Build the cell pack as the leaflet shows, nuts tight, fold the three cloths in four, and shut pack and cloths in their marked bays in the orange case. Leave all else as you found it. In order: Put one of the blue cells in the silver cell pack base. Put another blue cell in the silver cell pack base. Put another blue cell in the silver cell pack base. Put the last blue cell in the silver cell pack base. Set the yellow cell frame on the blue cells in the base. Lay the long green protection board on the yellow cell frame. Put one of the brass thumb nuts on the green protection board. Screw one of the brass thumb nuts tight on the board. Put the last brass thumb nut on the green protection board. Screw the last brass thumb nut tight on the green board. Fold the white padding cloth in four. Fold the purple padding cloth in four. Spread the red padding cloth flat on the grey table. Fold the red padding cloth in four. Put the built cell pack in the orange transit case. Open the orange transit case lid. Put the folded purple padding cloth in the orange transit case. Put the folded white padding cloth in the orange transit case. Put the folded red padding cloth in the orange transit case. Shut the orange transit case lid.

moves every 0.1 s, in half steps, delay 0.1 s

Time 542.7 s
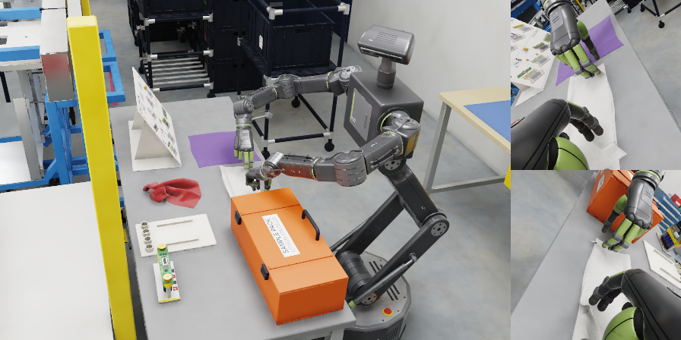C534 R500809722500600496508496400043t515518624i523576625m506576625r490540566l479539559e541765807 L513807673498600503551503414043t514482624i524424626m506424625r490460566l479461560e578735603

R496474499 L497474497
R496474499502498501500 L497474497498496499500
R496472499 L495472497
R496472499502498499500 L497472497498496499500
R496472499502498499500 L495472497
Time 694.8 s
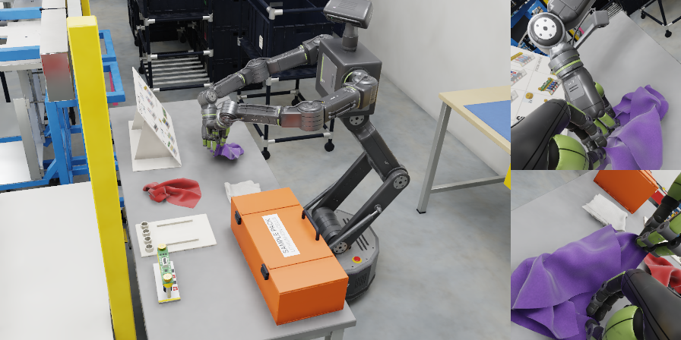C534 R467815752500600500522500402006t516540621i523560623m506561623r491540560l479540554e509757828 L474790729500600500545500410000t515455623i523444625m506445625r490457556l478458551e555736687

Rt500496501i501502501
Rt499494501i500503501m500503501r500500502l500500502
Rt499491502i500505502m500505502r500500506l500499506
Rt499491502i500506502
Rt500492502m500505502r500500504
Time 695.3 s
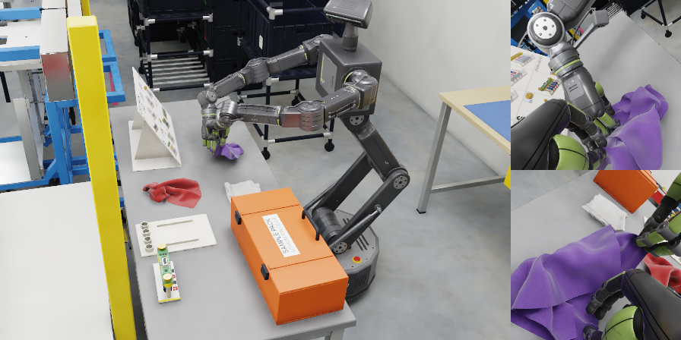C534 R466815752500600500522500402015t515532623i523562624m506563625r490540562l479540557e509757828 L474790729500600500545500411000t515455623i523444625m506445625r490457556l478458551e555736687

Rt500494501i501506501m500504501r500500502
R504508505t500496501i501504501m500502501r500500502l500500501
hold
Rt501505499i500499500m500499499
R502506508t501514497i500495499m500494498r500500498l501500498
Rt502522493i499491497m500491496r500500497
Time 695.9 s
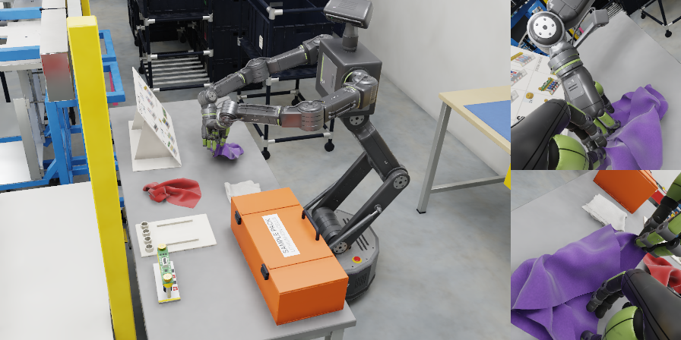C534 R466815752500600501522501402022t515528624i523565625m506565625r490540566l478539559e509757828 L474790729500600500545500411000t515455623i523444625m506445625r490457556l478458551e555736687

Rt502520493i499490497m500491497l501500497
R504506505i499492498m500494498r500500497
Rm500496499r500500497l501500498
Rt501506498l500500498
R502506508t500504499m500497500r500500497l500500498
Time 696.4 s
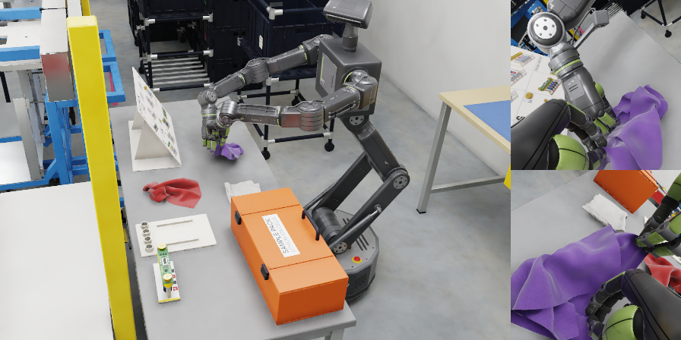C534 R467815752500600500522500402000t517546619i523558624m506557622r490540562l479539556e509757829 L474790729500600500545500410000t515455623i523444625m506445625r490457556l478458551e555736687

Rt500505499l500500498
R502508508t500504499r500501497l500501498
Rt501508497i499493498m499495498l500501498
Rr500501498l500501498
Rt501509496i499492498m500494497r500501498
Rt501510496l500501499
Ri499492498r499501499
Rm499494498r499501499
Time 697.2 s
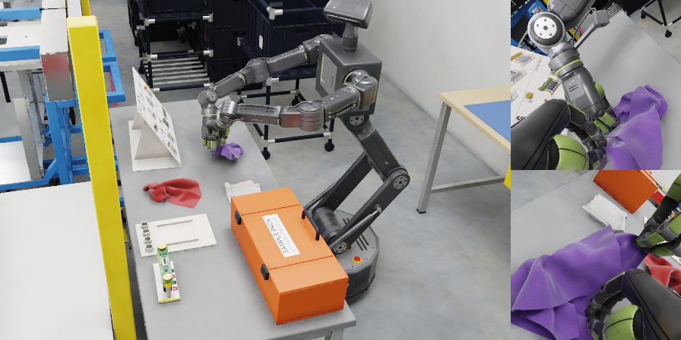C534 R467815752500600500522500402000t517547620i523557624m507555623r490542556l478541551e509757829 L474790729500600500545500411000t515455623i523444625m506445625r490457556l478458551e555736687

R502508508t501511496i499491498r499502499
Rt501511495i499491497
Rt501511495m500493497r500501500
R500508508t501512495i498491497
hold
hold
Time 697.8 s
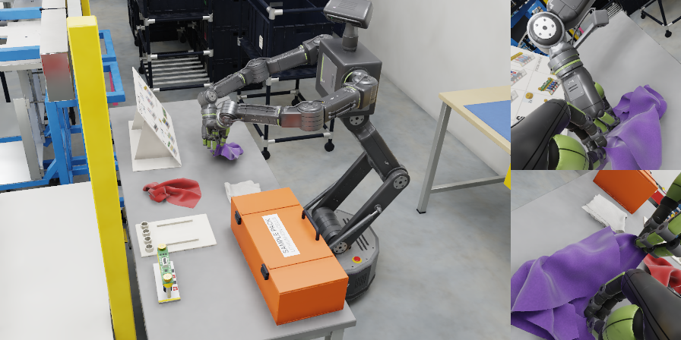C534 R467815752500600500522500402000t517547621i523556624m506554623r490543556l478542551e509757828 L474790729500600500545500411000t515455623i523444625m506445625r490457556l478458551e555736687

Ri498491497m499492497
Rt501512494
Ri498490496
Rt501513494m500492496
hold
R501504510502502501500
R502500512
R500490513500504500500 L501496504
R500476515500508500500 L502496506
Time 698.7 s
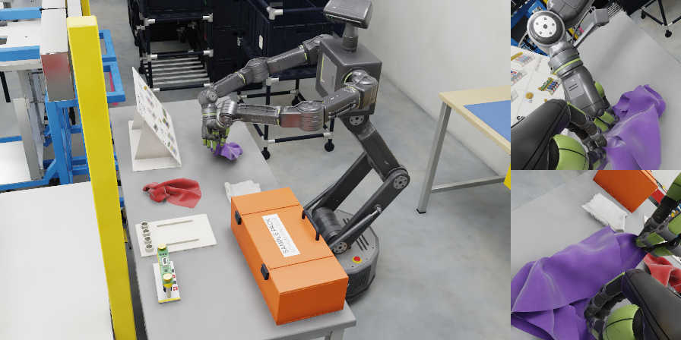C534 R467815752500600501521501402000t517547621i523554624m507553624r490543556l478542551e509757829 L474790729500600500545500411000t515455623i523444625m506445625r490457556l478458551e555736687

R499466517500510500500 L502496508
R499464519498508501500 L503496510
R498464521 L503496510
R497466524 L501496510
R497468524 L499494511
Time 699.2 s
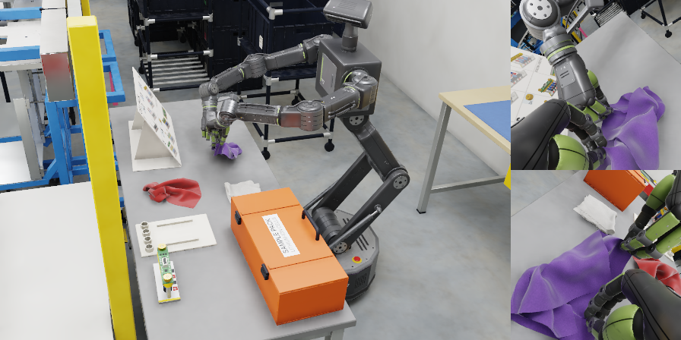C534 R466807756500600501515501401000t517547621i523554624m507553624r490543556l478542551e506755838 L474790730500600500545500411000t515455623i523444625m506445625r490457556l478458551e554736687

R495470526 L499492511e491492511
R495470526 L500492508
R498470528 L500492508500498500500
R497468526 L500492508
R497468524 L500494508
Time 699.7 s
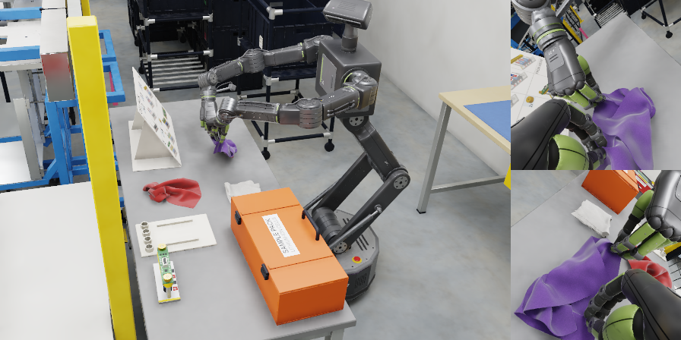C534 R464799763500600500515500401000t517547621i523554624m507553624r490543556l478542551e505752845 L474788732500600500545500411000t515455623i523444625m506445625r490457556l478458551e554734688

R499468523 L500494506
R501468523e496482514 L501494504
R499472519e497480511 L503496503
R500480515 L503496503
R500490508502500499500
